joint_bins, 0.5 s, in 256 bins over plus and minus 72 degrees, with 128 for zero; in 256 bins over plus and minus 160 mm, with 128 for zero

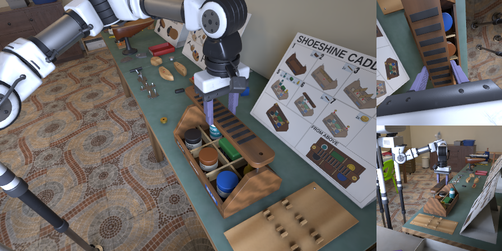R joints -23 105 88 104 75 89 20, 659 -248 184, 0 1 -100, -98 21 0, 53. Torso joints 591. Base. Camera 369 -539 514, 41 63 -66, 79 -61 -9

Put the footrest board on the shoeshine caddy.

128 127 129 129 130 126 127 101 128 128 128 128
